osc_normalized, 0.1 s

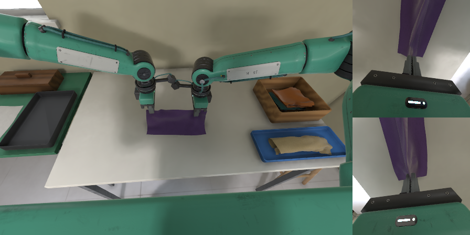R 523 -109 78, 0 1 -100, 100 -1 0, 2. L 529 80 103, 1 0 -100, -100 -1 -1, 2. Head -3 53. Camera 130 -4 574, 60 -3 -80, -5 -100 0

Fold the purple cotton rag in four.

[-0.002, -0.006, 0.099, -0.006, 0.001, 0.003, 1.00, -0.005, 0.000, 0.066, 0.000, 0.000, 0.000, 0.96, 0.000, 0.000]
